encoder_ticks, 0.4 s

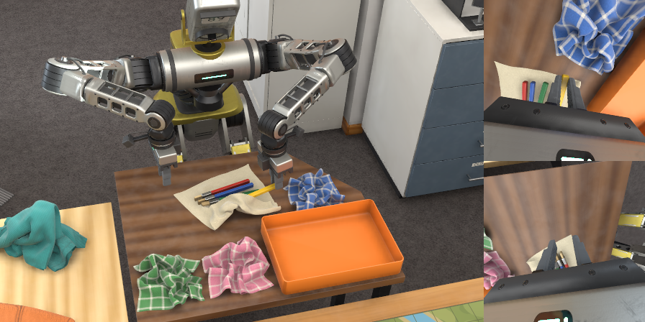R joints 134 47 -123 111 -62 83 -41, 394 -209 893, 0 0 -100, -100 -9 0, 31. L joints 121 17 -118 87 -62 82 -21, 464 85 863, 0 11 -99, 98 18 2, 13. Torso joints 234. Base. Camera 1727 -407 2164, -71 22 -67, 28 96 2
3576,2587,653,3314,1339,2989,1577,31,3426,2246,708,3039,1347,2977,1814,13,234,0,0,2048

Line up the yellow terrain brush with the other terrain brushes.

3552,2553,659,3284,1339,2975,1579,27,3425,2247,708,3040,1346,2975,1814,9,234,0,0,2048
